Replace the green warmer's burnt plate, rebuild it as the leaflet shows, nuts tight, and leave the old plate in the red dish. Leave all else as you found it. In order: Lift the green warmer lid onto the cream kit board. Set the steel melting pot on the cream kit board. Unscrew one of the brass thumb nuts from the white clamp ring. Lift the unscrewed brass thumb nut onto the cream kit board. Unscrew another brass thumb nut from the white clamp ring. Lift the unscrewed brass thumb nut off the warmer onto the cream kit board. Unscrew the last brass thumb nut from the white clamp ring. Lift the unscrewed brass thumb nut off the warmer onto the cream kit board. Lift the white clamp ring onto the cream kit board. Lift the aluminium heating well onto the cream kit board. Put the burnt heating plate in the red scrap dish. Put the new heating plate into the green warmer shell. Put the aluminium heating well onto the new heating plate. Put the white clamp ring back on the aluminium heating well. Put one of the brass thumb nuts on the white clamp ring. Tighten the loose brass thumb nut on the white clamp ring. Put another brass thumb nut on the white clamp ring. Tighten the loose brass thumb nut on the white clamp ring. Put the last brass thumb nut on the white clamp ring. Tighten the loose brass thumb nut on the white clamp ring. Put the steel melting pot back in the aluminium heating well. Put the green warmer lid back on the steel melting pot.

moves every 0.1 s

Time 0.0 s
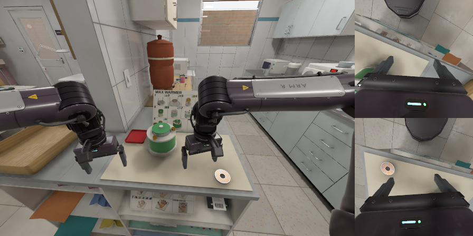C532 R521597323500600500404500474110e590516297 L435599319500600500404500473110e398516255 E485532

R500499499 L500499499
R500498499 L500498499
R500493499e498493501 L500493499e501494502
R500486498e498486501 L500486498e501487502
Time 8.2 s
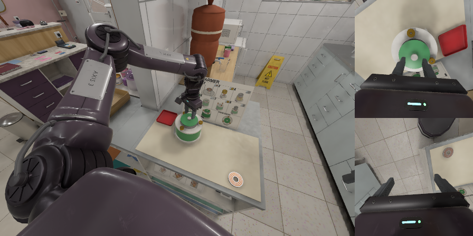C548 R630591266500600500416500555110e615515193 L517624367500600500440500580045e454528335 E534548

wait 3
R498499499
R497498499 L498499498
hold
R498499499
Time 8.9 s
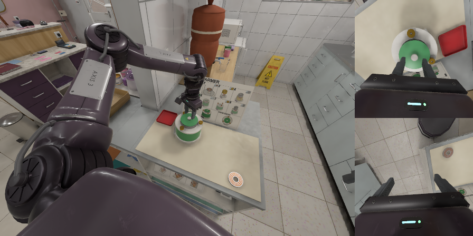C548 R629590266500600500416500555110e615515193 L517624366500600500440500580045e454528335 E534548

hold
L499499499
L499500499
L499506500
L499513501500500501500
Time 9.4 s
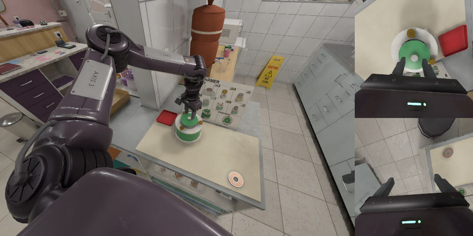C548 R629591266500600500416500555110e615515193 L517626367500600500440500580045e454528335 E534548

L499515501
L499513500
L499510499e501512503
L498508499e500512503
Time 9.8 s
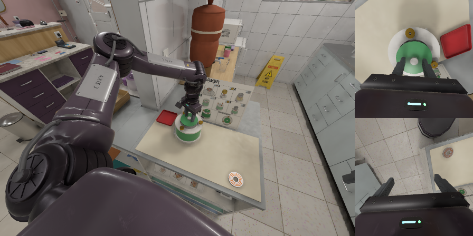C548 R629591266500600500416500555110e615515193 L517632367500600500440500580045e455532336 E534548

L498504499e502508502
Le503504501
hold
L499500499500500500471
hold
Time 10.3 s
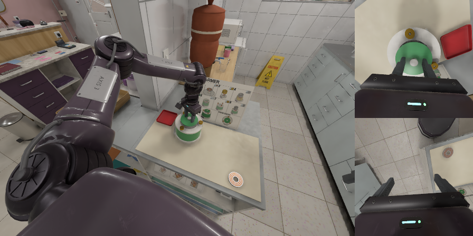C548 R629591266500600500416500555110e615515193 L517633367499600500440500580045e455534337 E534548

hold
hold
hold
hold
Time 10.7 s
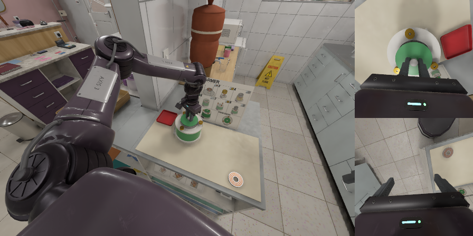C548 R629591266500600500416500555110e615515193 L517633367499600500440500580022e455534337 E534548

hold
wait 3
L499490499
L498481498501501500500
L496478490500506499500
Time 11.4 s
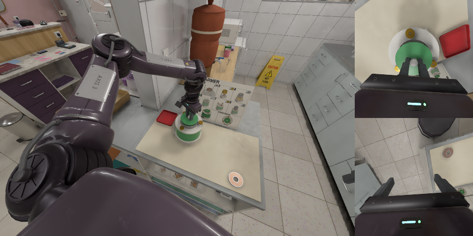C548 R629591266500600500416500555110e615515193 L517629367500600500440500580022e454532336 E534548

L493481478500513500500
L489486464500522500500e485487495
L486493452500529500500e481488494
Re498496504 L484505446500532500500e483496496
